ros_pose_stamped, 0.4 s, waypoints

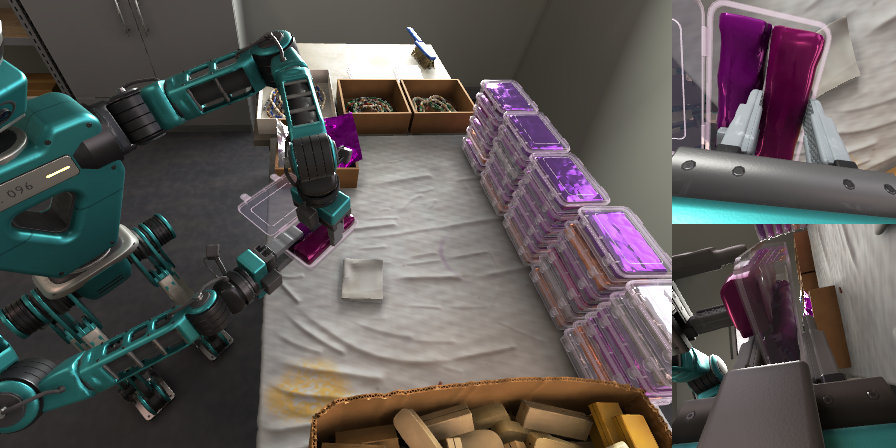R 417 286 134, 1 100 0, 0 0 -100, 37. L 463 328 166, 0 17 -98, 100 0 0, 42. Camera 729 -4 698, -38 52 -77, 77 64 5
right_pose: {position: {x: 0.4171, y: 0.2860, z: 0.1338}, orientation: {x: -0.709, y: 0.003, z: -0.002, w: 0.706}}
right_gripper: {position: 0.0369}
left_pose: {position: {x: 0.4628, y: 0.3279, z: 0.1656}, orientation: {x: -0.704, y: -0.705, z: -0.062, w: 0.062}}
left_gripper: {position: 0.0423}

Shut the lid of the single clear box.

right_pose: {position: {x: 0.4167, y: 0.2865, z: 0.1343}, orientation: {x: -0.708, y: 0.003, z: -0.001, w: 0.706}}
right_gripper: {position: 0.0321}
left_pose: {position: {x: 0.4625, y: 0.3270, z: 0.1685}, orientation: {x: -0.703, y: -0.706, z: -0.062, w: 0.061}}
left_gripper: {position: 0.0543}
